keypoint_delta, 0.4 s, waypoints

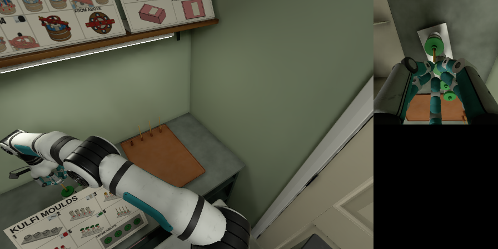R -566 723 414, 7 100 3, 38 -5 92, 19, tips 0 -17 147, 16 -6 147, 10 14 147, -10 14 146, -16 -5 147. Base. Camera 912, 0 69 73, 100 0 0

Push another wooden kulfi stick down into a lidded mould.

R601494629483500506491501502t500500499i500500500m500500500r500500500l499500500 B500500500
